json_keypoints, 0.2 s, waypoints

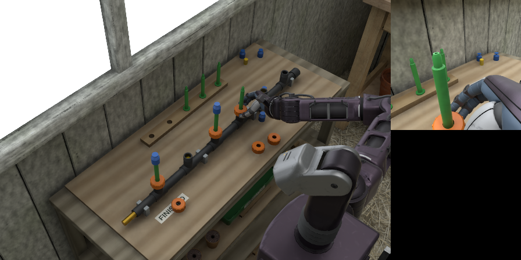R 490 -391 973, 59 39 -71, 55 -83 0, 35, tips 10 15 104, 19 64 105, 4 61 104, -9 36 47, -18 35 42. Base. Camera -64 437 1960, 45 -50 -74, -74 -67 1
{"arm": {"points": [418.7, -437.7, 1058.3, 474.3, -368.1, 973.3, 504.8, -413.9, 973.5], "thumb": [10.1, 14.7, 104.0], "index": [19.0, 63.6, 105.1], "middle": [3.5, 61.1, 103.7], "ring": [-8.7, 35.8, 47.0], "little": [-18.3, 34.9, 42.4]}, "base": [0.0, 0.0, 0.000]}

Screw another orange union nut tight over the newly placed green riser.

{"arm": {"points": [413.8, -441.8, 1061.9, 469.9, -372.8, 977.0, 499.5, -417.3, 977.2], "thumb": [12.0, 17.6, 104.0], "index": [18.9, 63.0, 105.0], "middle": [5.0, 61.1, 104.2], "ring": [-8.8, 34.9, 51.0], "little": [-17.6, 33.9, 45.9]}, "base": [-0.1, 0.0, 0.000]}
